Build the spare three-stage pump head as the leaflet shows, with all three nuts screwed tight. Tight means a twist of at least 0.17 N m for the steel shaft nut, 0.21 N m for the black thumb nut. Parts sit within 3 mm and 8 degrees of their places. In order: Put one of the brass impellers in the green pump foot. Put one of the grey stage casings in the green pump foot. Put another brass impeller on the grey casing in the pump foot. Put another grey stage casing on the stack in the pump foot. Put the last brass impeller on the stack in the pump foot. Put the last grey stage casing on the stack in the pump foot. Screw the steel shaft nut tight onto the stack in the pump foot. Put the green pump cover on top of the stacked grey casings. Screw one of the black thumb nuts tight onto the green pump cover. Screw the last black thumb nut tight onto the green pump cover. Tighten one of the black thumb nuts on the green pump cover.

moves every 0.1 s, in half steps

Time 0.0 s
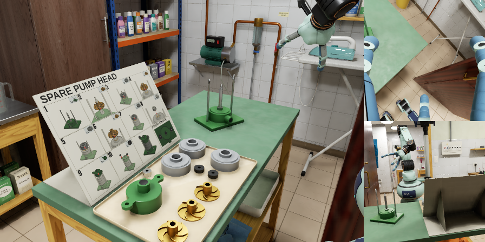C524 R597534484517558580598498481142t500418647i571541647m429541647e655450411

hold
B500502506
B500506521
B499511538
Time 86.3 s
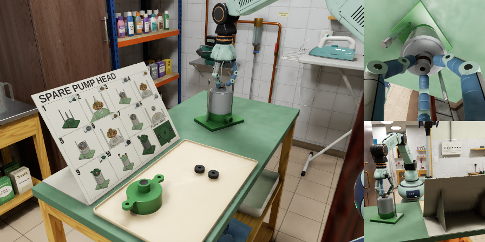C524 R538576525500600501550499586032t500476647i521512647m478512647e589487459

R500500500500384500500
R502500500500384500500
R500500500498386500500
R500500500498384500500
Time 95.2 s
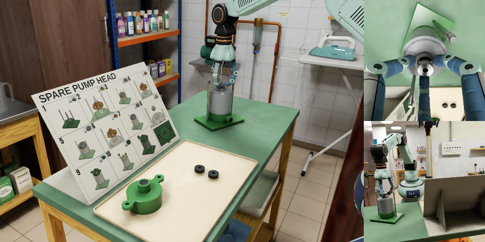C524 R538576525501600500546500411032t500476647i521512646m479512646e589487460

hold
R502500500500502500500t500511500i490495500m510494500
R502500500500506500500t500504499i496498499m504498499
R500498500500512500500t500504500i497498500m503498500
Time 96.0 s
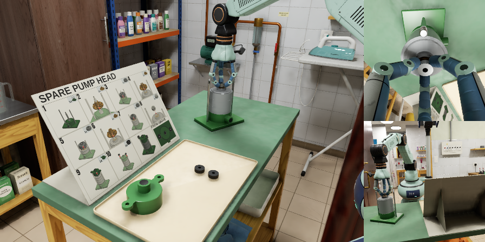C524 R538576524500600500489500401019t500484646i517507646m484510646e589487460

R500500502500616500500t500512495i482493491m517489491
R500500502500616500500i481494491m516489491
R498500500500616500500
R498500500500616500500
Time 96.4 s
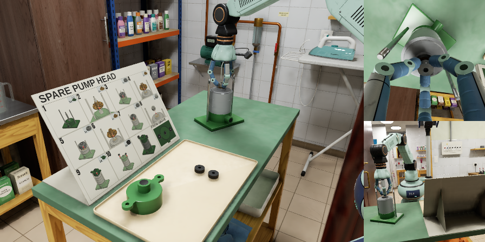C524 R539576524500600500416500445019t500485646i517507646m485510646e589487460

R496500502500616498500
R496500502500618498500
R498500504502620500500t500511494i480495490m515489491
R498500504502618500500
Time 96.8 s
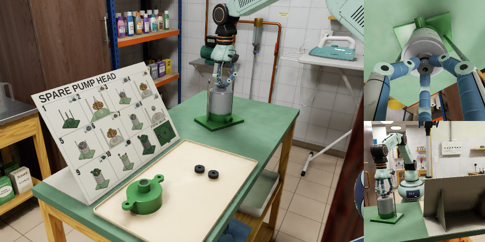C524 R538576524500600500405500531019t500484646i517507646m485510646e589487460

R498500504500618500500i480496491m513489492
R498500504500618500500
R500500504502618500500
R500500506502618500500
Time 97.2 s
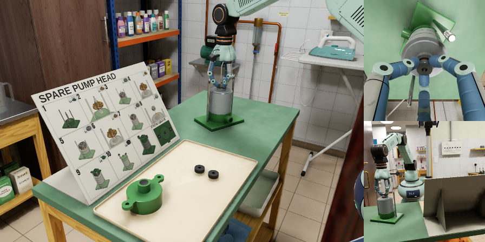C524 R538577524500600500465500593019t500483646i516507646m484508646e589487460

R500500506502618500500
R502500504500616500500
R502500504500616500500
R502500504502618498500
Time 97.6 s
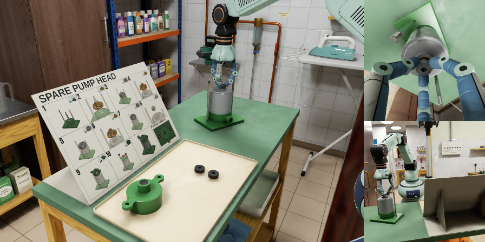C524 R538577524500600500541500591019t500482647i514508646m484508646e589487460

R502500504502616498500
R502500502500616500500t500514493i485493492m516493492
R502500502500616500500
R502500502502616498500
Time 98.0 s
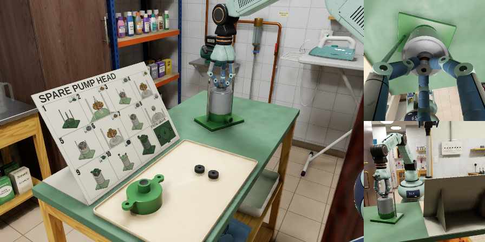C524 R538577524500600500597500525019t500483646i514509646m483508646e589487460

R502500502502616498500
R502500502500618500500
R502500502500608500500i486491492
R500500502500570500500
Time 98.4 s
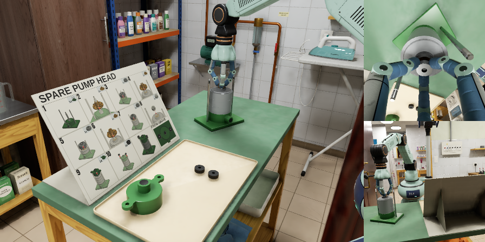C524 R538577524500600500579500438019t500484646i514509646m483509647e589487460

hold
hold
hold
Rt500506497i492495496m509495496
R500500502500494500500t500499500i499500500m501500500
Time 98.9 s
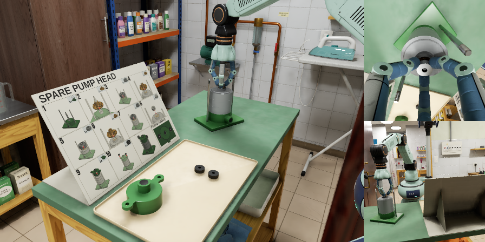C524 R538577524500600500576500435019t500483646i515509646m483510647e589487460

R500500502500484500500t500498500i502501500m498501500
R500500502500470500500t500496500i503502500m497502500
R500500500500436500500t500494500i506502500m496503499
R500500500500402500500
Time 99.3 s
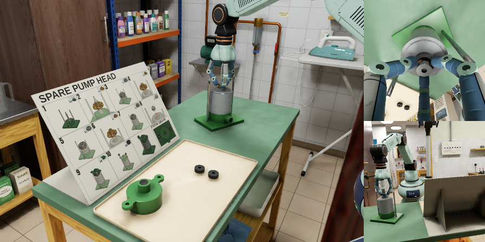C524 R538577525500600500595500467029t500478646i519511646m479512647e589487460

R500500500500384500500
R500500500500384500500m499500500
R500500500500382502500m501500500
R500500500500384502500
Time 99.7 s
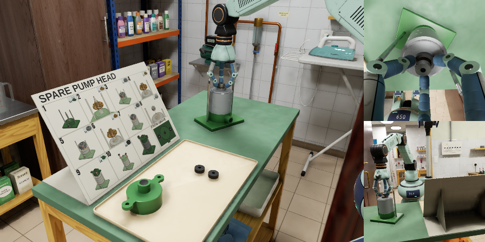C524 R538577525500600500585500553033t500476646i521512647m478513646e589487460

R502500500500384500500
R500500500500384500500
R500500500500382500500
R500500500500382500500
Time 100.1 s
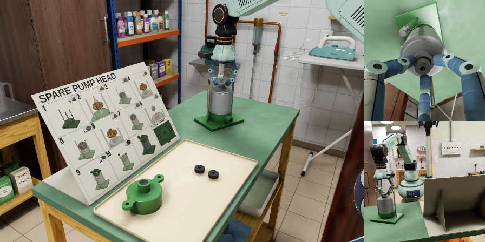C524 R538577525500600501512499599032t500476646i521512647m479513646e589487460

R500500500498384500500
R500500500498386500500
R500500500500384502500
R500500500500382502500
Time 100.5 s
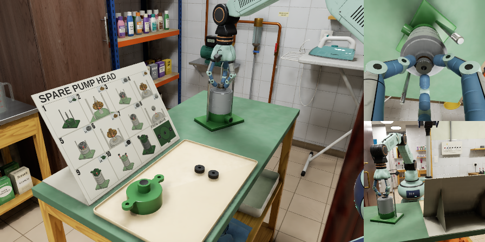C524 R538577525499600500440499580032t500476646i521512647m479513646e589487460

R500500500500384500500
R500500500500384500500
R498500500500384500500
R500500500500382500500
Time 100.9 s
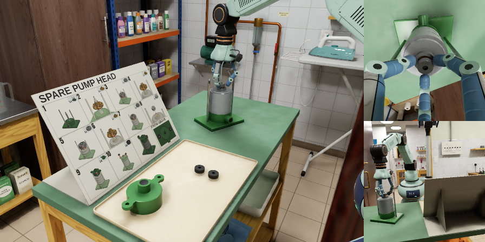C524 R538577525500600500400500493032t500476646i521512647m479513646e589487460

R500500500500384500500
R500500500500382500500
R500500500500384500500
R500500500500384500500
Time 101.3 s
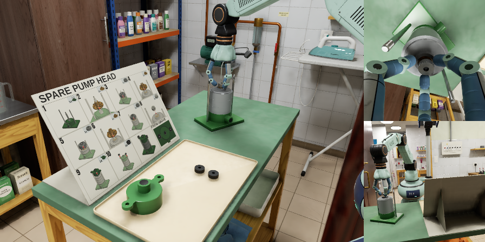C524 R538577525500600500443500418032t500476646i521512647m479513646e589487460

R500500500500384500500
R500500500500384500500
R500500500500384500500
R500500498500392500500
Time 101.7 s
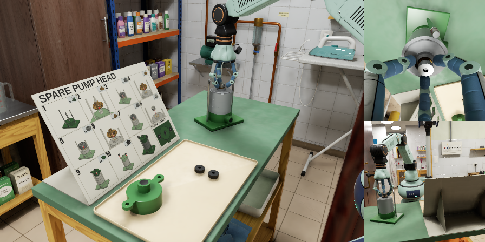C524 R538577525500600500528500404032t500476646i521512647m479513646e589487460

R500500500500434500500
R500500500
hold
R500500500500500500500
hold
Rt500505500i495497500m504497500
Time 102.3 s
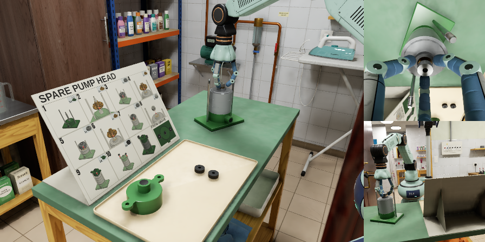C524 R538577524501600500546500411032t500476646i521512647m479513646e589487460

R500500500500502500500t500511500i490495500m509494500
R500500500500506500500t500501500i498499499m501499499
R500500500500512500500t500503498i493496496m507496497
R500500500500524500500t500506496i488494493m512493493
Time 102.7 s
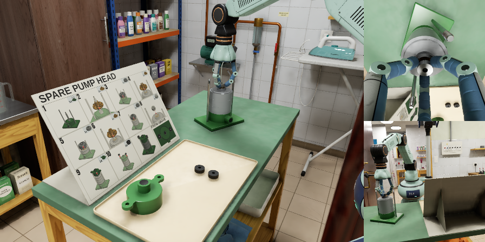C524 R538577524501600500539500408022t500482645i516509646m483510646e589487460

R500500500500562500500t500510496i486492493m514492493
R500498502500598500500t500509496i485492492m515491492
R500498502500614500500i485493492
R500498502500616500500m513490492
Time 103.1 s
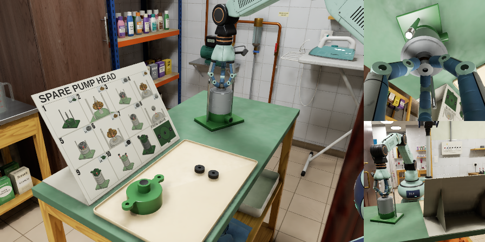C524 R538577524500600499468500405019t500484645i517507646m485511645e589487460

R500498502500618500500i484494492
R500498502500616500500
R498498502500616498500m512489493
R498498502500616498500
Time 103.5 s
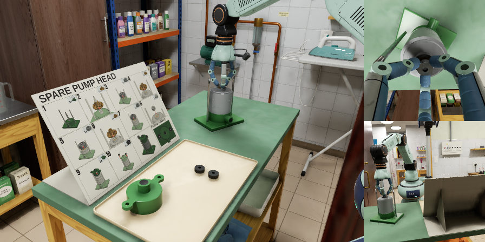C524 R538577524500600499411500455019t500484645i517507646m485510645e589487460

R500498502502616500500
R500498504502616500500i483496492m511491494
R500498504500618500500
R500498504500616500500
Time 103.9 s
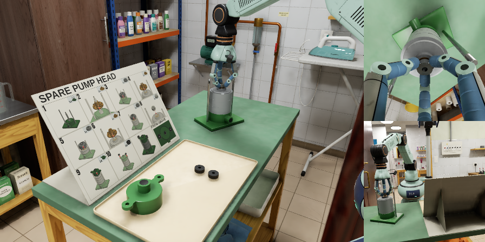C524 R538577524500600500414500552019t500483645i517507646m486509645e589487460

R500500504502618500500
R500500504502616500500
R500498504500618500500
R500498504500616500500
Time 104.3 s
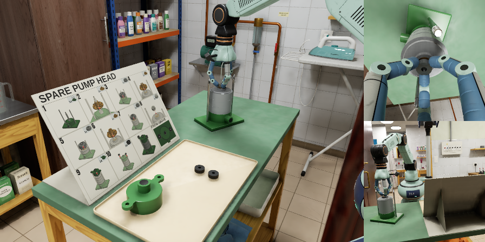C524 R538577524500600500486500599019t500482645i516507645m485508645e589487460

R502500504500618500500
R502500504500618500500
R502500502500616498500
R500500502502618498500
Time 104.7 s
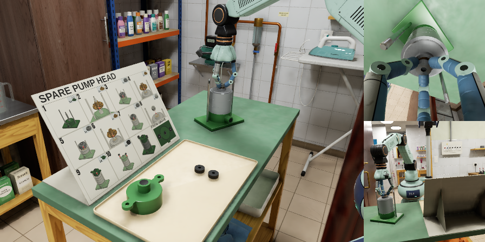C524 R538577524500600500569500573019t500482645i515508645m484508646e589487460

R500500502502618498500t500511495i486495493
R502498502500616500500
R502500502500618500500
R500500502502618500500
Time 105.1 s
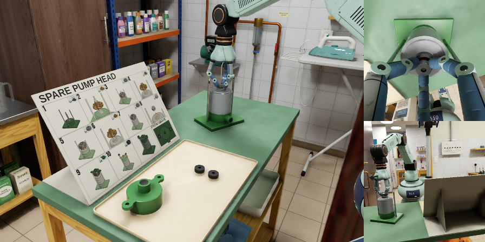C524 R538577524500600500600500493019t500482645i514508645m483508646e589487460

R500500502502614498500i488494494m514492492
R500500502500610498500
R500500502500568500500
hold
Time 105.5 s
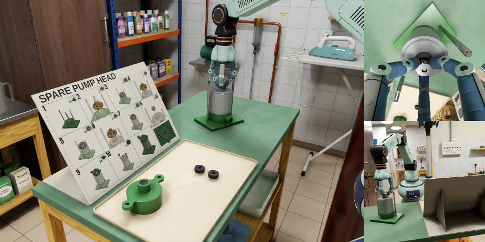C524 R538577524500600500576500435019t500483645i514509645m483509646e589487460

hold
hold
R500498502500498500500t500504498i494496497m507496496
R500498502500494500500t500499500i499500500m501500500
R500500502500484500500t500498500i502501500m498501500
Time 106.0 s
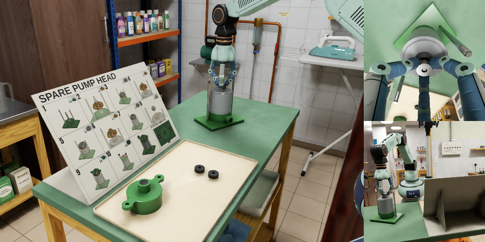C524 R538577524500600500578500437021t500482645i515510646m482510646e589487460

R500500500500470500500t500496500i503502500m497501500
R500500500500438500500t500497500
R500500500500406500500t500499500
R500500500500394500500i501500500
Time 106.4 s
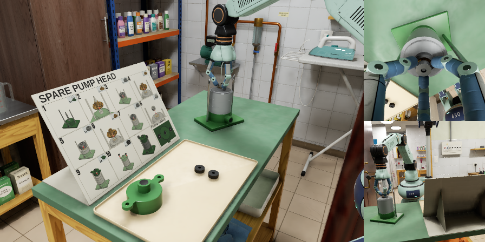C524 R538577525501600500597500476027t500479645i517511646m480510646e589487460

R500500500500392502500t500499501i503501500m500501500
R500500500500392502500t500497501
R500500500500390500500i503501501
R500500500500390500500
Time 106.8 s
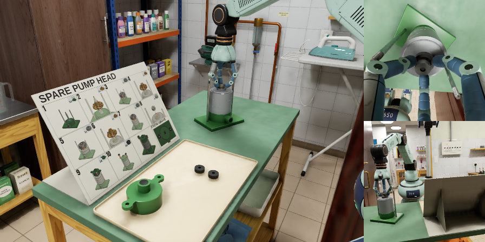C524 R538577524500600501576500564030t500477646i520512646m480511646e589487460

R500500500500390500500t500499501
R500500500500392500500m499501500
R500500500498392500500t500499500
R500500500498392500500t500499500
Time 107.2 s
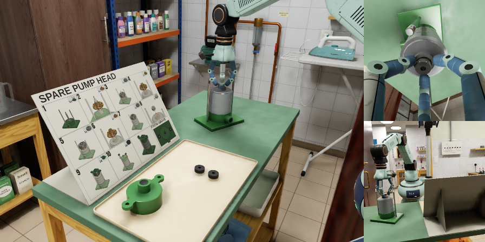C524 R538577524500600500504500600032t500476647i521512647m479512646e589487460

R500500500500392500500
R500500500500390502500
R500500500500392500500
R500500500500390500500
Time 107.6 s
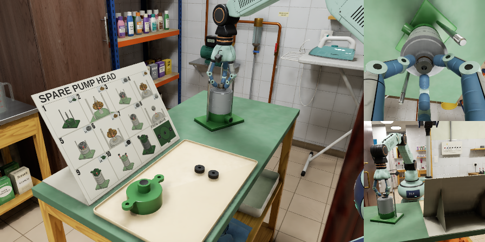C524 R538577524500600501429499570033t500476647i521512647m479512646e589487460

R500500500498388500500
R500500500498392500500
R500500500500392500500
R500500500500392500500
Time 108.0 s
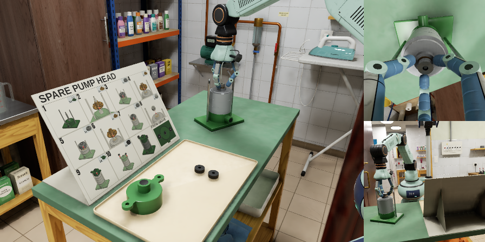C524 R538577525500600500400500504033t500476647i521512647m479512646e589487460

R500500500500390500500
R500500500500390502500
R500500500500392502500
R500500500500392500500
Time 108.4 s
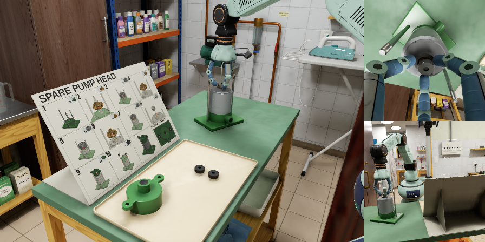C524 R538577525500600500437500422033t500476647i521512647m479512646e589487460

R500500500500390500500
R500500500500390500500
R500500500500398500500
R500500500500438500500
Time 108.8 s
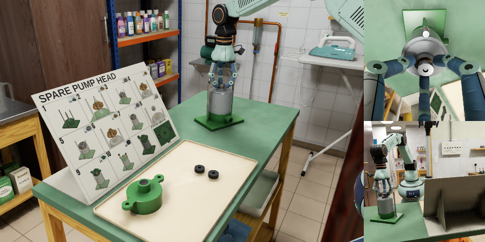C524 R538577525500600500509500400033t500476647i521512647m479512646e589488460

R500500500500478500500
hold
R500500500500500500500
hold
Rt500506500i495497500m505497500
R500500500500502500500i497498500m504498500
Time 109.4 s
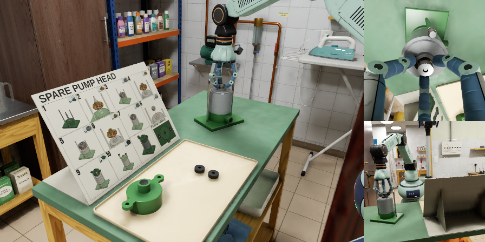C524 R538577525500600500513500401028t500478647i519511647m480511646e589488460

R500500500500506500500t500509497i489494495m510494496
R500500500500512500500t500518491i477487486m523487487
R500500500500524500500t500525484i467481475m533481475
R500498500500560500500t500518490i473485482m527485482
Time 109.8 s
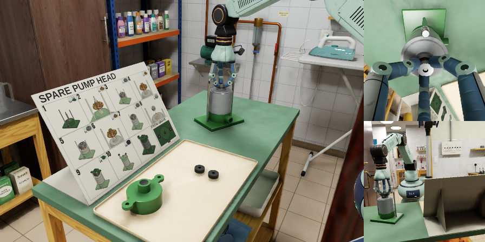C524 R538577524500600500503500400018t500485644i516507645m484509645e589488460

R500498500500594500500t500515492i475488485m524487485
R500498500500610500500t500516491i473490483m525486483
R500498500500610500500t500519489i469490480m527482480
R500498500500610498500t500522487i465489476m529480476
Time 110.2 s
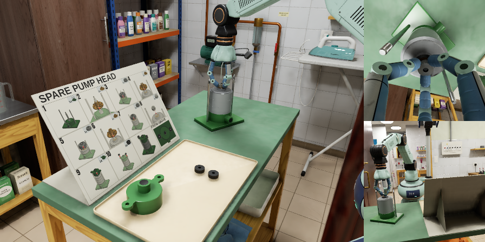C524 R538577524500600499425499434017t500485644i517505645m486510645e589487460

R498498502500612498500t500523486i464488474m530479475
R498498502502614500500i463489474
R498498502502610500500
R496498502500610500500
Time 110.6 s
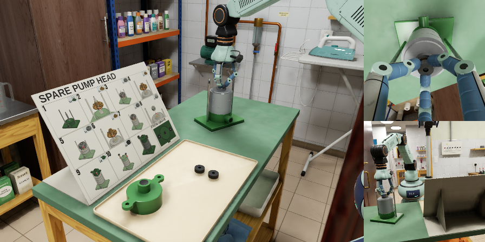C524 R539577524500600500401500514017t500485644i517504645m486510645e589487460

R496498504500612500500i462490474m529479475
R498498504500610500500
R498498504500610500500i462492473m529479475
R498498506502614500500
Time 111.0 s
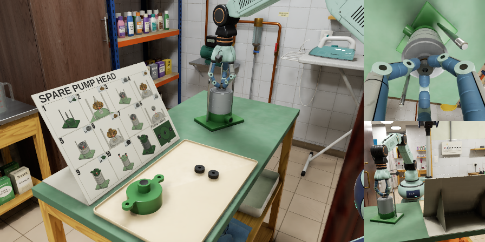C524 R538577524500600499436500577017t500485644i516505645m485509645e589487460

R498498506502610500500
R500498506500594500500
R502498506500572500500i465490475m533482475
R504498506500552500500
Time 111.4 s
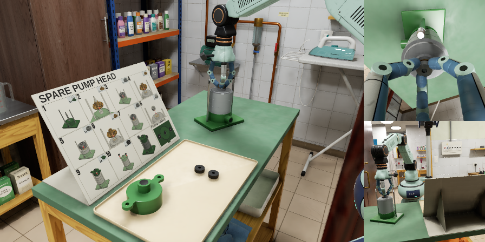C524 R538577524500600500506500600017t500484644i513508644m482505645e589487460

R504498506502536500500i467488475m535485474
R504498506502520500500
Rm536487474
hold
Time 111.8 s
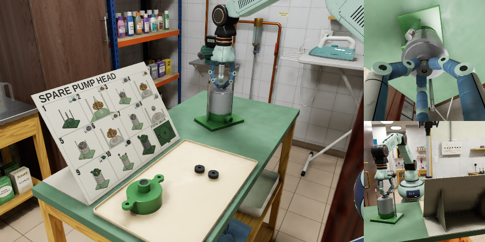C524 R537577524499600500519500598017t500485644i513508644m482505645e589487459

hold
R506498506500510498500
R506498506500522498500i468486475m537487473
R506498506500532500500
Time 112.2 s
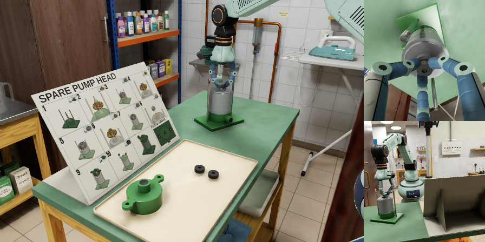C524 R538577524500600500530500596017t500485644i514506644m483506645e589487460

R504498506500538500500
R504498506502538500500
R504498506502536500500t500523486i465490475
R504498506500534500500
